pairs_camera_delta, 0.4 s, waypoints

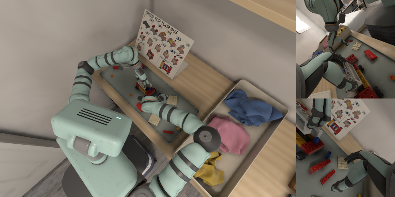R 76 25 854, 4 39 92, 72 -65 24, 73, tips 12 -4 104, 20 82 105, 6 82 105. L -38 -97 873, 0 42 91, -72 -63 29, 55, tips 12 -3 105, 21 -73 105, 5 -67 104. Base. Camera 897, -4 -39 -92

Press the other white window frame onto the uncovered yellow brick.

R: position x=+0 y=+0 z=+0 thumb thumb_x=+0 thumb_y=+0 thumb_z=+0 index index_x=+0 index_y=+0 index_z=+0 middle middle_x=+0 middle_y=+0 middle_z=+0 | L: position x=+1 y=+13 z=+32 rotation rx=-0.5 ry=-0.5 rz=-0.6 grip=-15 thumb thumb_x=+3 thumb_y=-17 thumb_z=-1 index index_x=-2 index_y=+13 index_z=-1 middle middle_x=+1 middle_y=+2 middle_z=+0
